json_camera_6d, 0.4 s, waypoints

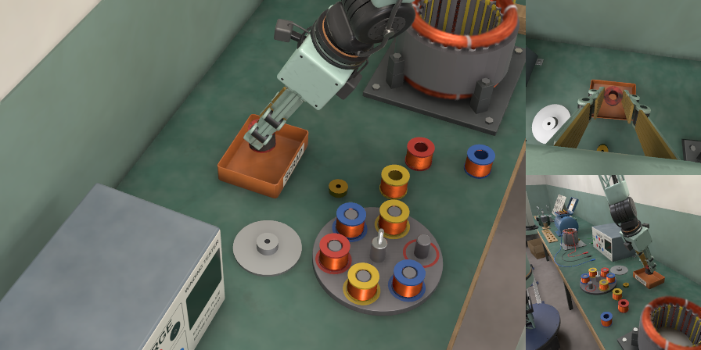R 5 -83 1395, -43 43 79, 44 -66 60, 45. Camera 1066, -1 -68 -74
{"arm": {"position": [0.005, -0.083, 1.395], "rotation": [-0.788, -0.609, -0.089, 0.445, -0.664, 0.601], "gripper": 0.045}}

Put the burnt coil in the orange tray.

{"arm": {"position": [0.007, -0.061, 1.418], "rotation": [-0.788, -0.609, -0.089, 0.445, -0.663, 0.602], "gripper": 0.034}}
